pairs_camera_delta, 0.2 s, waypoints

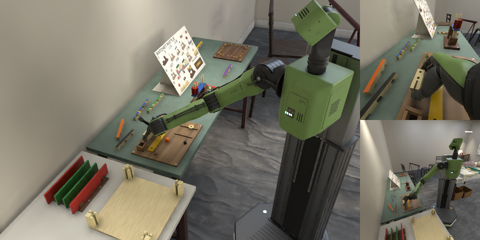R -160 65 1728, -48 53 70, 41 -56 72, 43, tips 15 7 124, 15 87 125, 7 43 74, -10 40 66. Base. Camera 1131, -5 -79 -61

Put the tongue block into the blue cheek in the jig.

position x=+0 y=+0 z=+0 rotation rx=+0.1 ry=+0.0 rz=+0.0 grip=-17 thumb thumb_x=+1 thumb_y=+5 thumb_z=+0 index index_x=+0 index_y=-6 index_z=+0 middle middle_x=+0 middle_y=+0 middle_z=-1 ring ring_x=+0 ring_y=+0 ring_z=-1 | base forward=+0 left=+0 turn_left=+0.0
